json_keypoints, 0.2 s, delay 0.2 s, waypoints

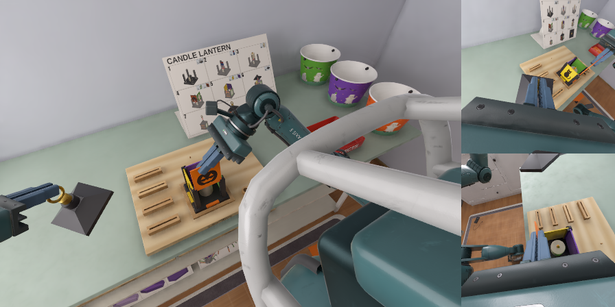R 440 42 995, 0 75 -66, 100 0 0, 2. L 473 339 1065, 59 -59 -55, -70 -71 0, 5. Camera 97 124 1428, 61 -28 -74, -45 -89 -3
{"right": {"points": [440.5, -47.8, 1074.9, 429.3, 41.9, 995.2, 451.4, 42.0, 995.3]}, "left": {"points": [401.8, 409.4, 1131.8, 464.0, 330.2, 1065.3, 481.6, 348.0, 1065.3]}}

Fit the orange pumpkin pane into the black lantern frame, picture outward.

{"right": {"points": [440.5, -48.5, 1022.6, 431.2, 41.8, 943.5, 451.3, 41.8, 943.6]}, "left": {"points": [401.6, 409.1, 1132.3, 466.3, 332.2, 1065.8, 480.3, 346.6, 1065.9]}}
